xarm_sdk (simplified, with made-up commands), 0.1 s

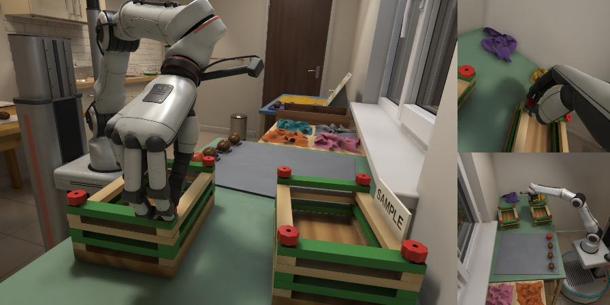R 527 -549 128, 1 0 -100, -19 -98 0, 15, tips 16 47 175, 35 82 177, 9 84 178, -15 61 79, -31 60 72. Base. Camera 689 -908 347, -18 93 -32, 98 20 4
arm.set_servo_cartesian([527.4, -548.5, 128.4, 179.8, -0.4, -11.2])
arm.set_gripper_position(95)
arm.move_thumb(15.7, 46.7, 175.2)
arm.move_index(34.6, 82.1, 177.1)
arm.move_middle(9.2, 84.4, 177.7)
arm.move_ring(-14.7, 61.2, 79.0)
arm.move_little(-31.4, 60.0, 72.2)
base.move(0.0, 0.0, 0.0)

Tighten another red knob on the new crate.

arm.set_servo_cartesian([528.0, -548.1, 128.1, 179.9, -0.3, -14.7])
arm.set_gripper_position(2)
arm.move_thumb(33.7, 80.7, 161.2)
arm.move_index(30.6, 67.5, 171.3)
arm.move_middle(7.2, 64.3, 167.6)
arm.move_ring(-14.2, 61.0, 78.9)
arm.move_little(-30.7, 59.9, 72.4)
base.move(0.0, -0.1, 0.0)
